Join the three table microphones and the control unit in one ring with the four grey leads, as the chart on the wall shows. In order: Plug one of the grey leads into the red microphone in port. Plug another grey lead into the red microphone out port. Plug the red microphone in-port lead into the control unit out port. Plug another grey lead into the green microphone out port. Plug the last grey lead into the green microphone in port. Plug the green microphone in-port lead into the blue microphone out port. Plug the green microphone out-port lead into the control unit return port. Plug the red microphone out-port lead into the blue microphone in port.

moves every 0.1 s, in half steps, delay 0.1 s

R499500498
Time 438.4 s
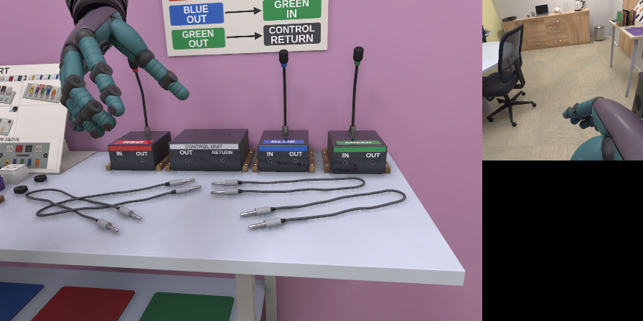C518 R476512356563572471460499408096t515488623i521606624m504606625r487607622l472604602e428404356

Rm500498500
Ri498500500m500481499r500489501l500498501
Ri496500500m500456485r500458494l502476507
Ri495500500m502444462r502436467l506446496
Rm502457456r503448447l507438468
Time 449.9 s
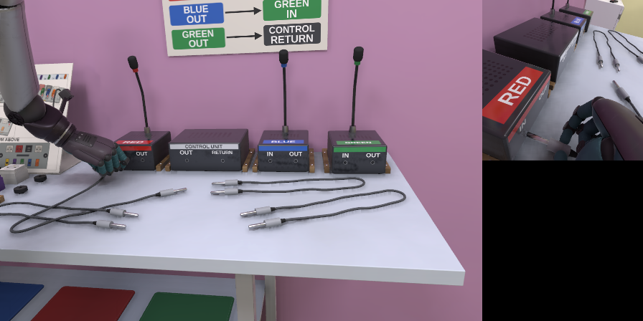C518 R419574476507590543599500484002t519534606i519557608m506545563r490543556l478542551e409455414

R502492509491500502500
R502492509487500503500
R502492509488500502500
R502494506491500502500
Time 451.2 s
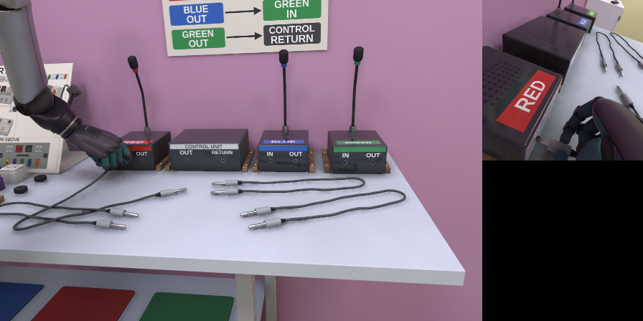C518 R420573480506593535599500484002t518534606i519557608m506545563r490543556l478542551e410457414

R506498523t502513493i502487492
R506498526t503514492i503486491
R506498526t504516491i504484490
R505498525t505517491i503483489
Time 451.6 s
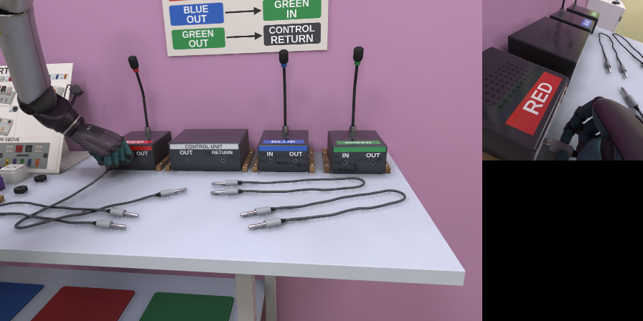C518 R420573483506593535599500484001t517534605i519557608m506545563r490543556l478542551e410459414

R504498520
hold
hold
hold
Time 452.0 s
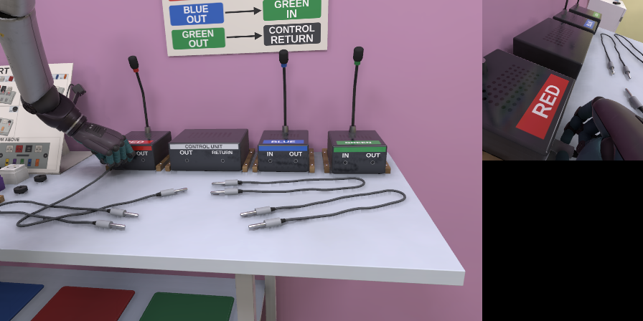C518 R420573485506593535599500484001t517535605i518557608m506545563r490543556l478542551e410460415

R503496500
R501496492t504513494i503487493
R501496489t501504498i501495498
Rt500499500i500501500
Rt499497500i500503500
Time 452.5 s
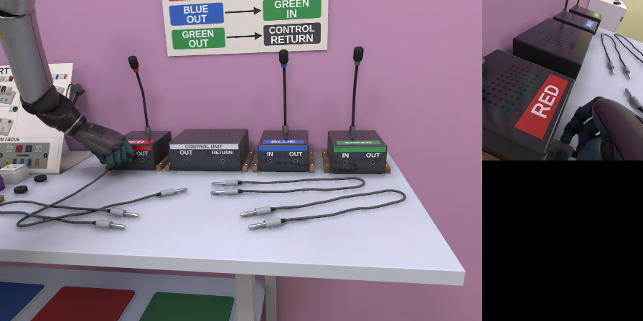C518 R420573485506593536599500484002t518534606i518557608m506545563r490543556l478542551e410459415

Rt499495499i500505499
Rt499494500i499507499m500499505r500500503l500498504
Ri499505500m500498507r500499504l500499503
Rt500500501m500499509r500498507l501498506
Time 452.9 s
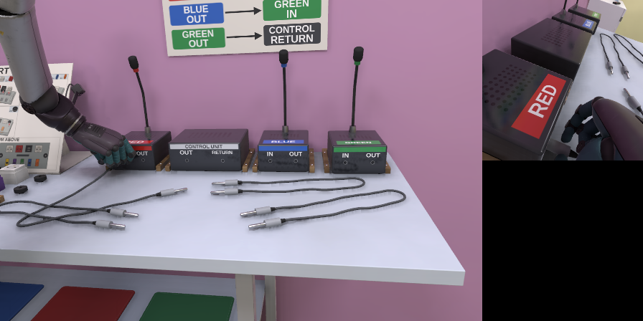C518 R420573484506593535599500484009t517529605i518562607m506544564r490543556l478541551e410459414

Rt501502500m500500506r500499504l501500503
Rt501502500m500501504r500501504l500500503
Rr500500502l500500502
Rr500500502
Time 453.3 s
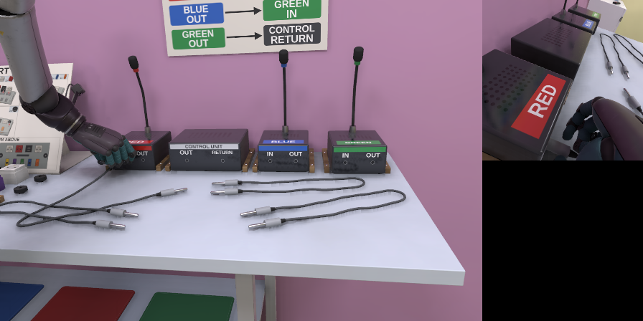C518 R420573484506593535599500484010t517529606i517565608m506543573r490541563l478540557e410459414

Rm500500501
Rr500499501l501500501
R502496496t500498500i500502500r500499501
R500486482501504502500
R504474463503512503500r500500501l500499501
R508468440505524506500r500500501
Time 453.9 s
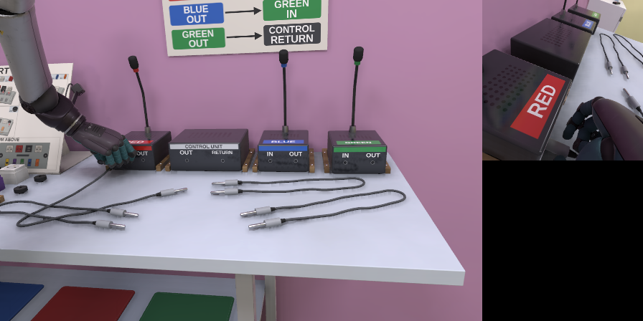C518 R420573483506593535599500483012t517528606i517566608m506544574r490540565l479540559e410458414

R514468419509538508500
R518476405510552510500
R519482397510562510500
R521488398509568508500
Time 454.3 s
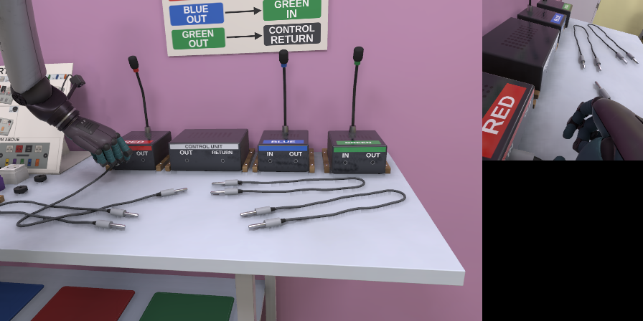C518 R422567471509592538593506465012t517528606i517567608m506544574r490540566l479539560e413450411

R519492402507570505500e516482487
R518494411505572503500e514490491
R516496415503572500500
R515498421502572499500
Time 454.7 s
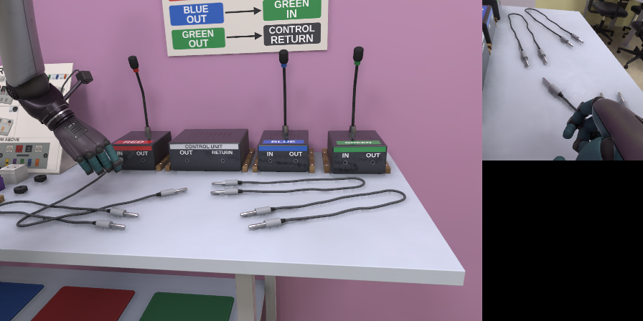C518 R426566455521590537571512431012t517528606i517567608m506544574r490540566l479539560e416446408

R514498425499572498500
R514498432496572498500
R514500437493572498500
R513502443490570498500
